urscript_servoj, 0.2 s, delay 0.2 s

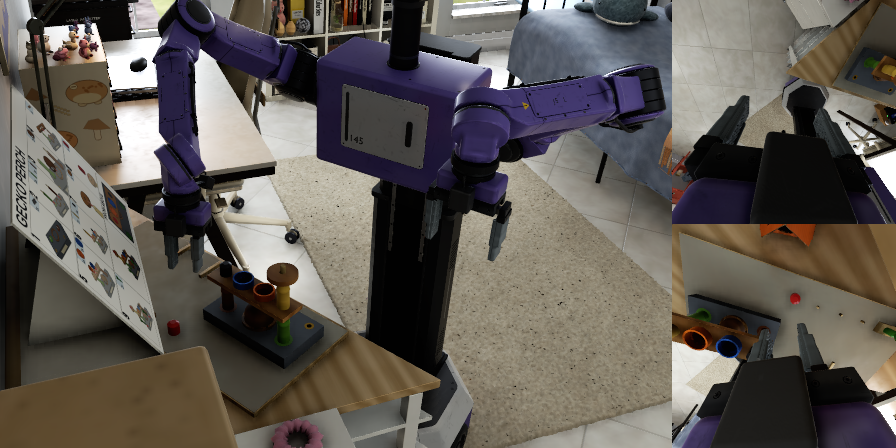R joints 131 30 38 96 -40 -66 40, 587 -189 175, 11 4 -99, 34 -94 0, 38. L joints 158 52 39 100 -15 -116 69, 492 310 366, -3 0 -100, -1 -100 0, 94. Torso joints 754. Base. Camera 1389 581 1006, -72 -40 -56, -51 86 3
servoj([2.2934, 0.5311, 0.6617, 1.6687, -0.6911, -1.1518, 0.6916]) # right
rq_move(153) # right
servoj([2.7577, 0.9087, 0.6888, 1.7429, -0.2637, -2.0181, 1.2096]) # left
rq_move(0) # left
set_torso([0.754])
set_base([0.000, 0.000, 0.0000])

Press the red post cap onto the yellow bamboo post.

servoj([2.0896, 0.4751, 0.5967, 1.5527, -0.8282, -0.9333, 0.6778]) # right
servoj([2.7575, 0.9091, 0.6885, 1.7440, -0.2646, -2.0175, 1.2098]) # left
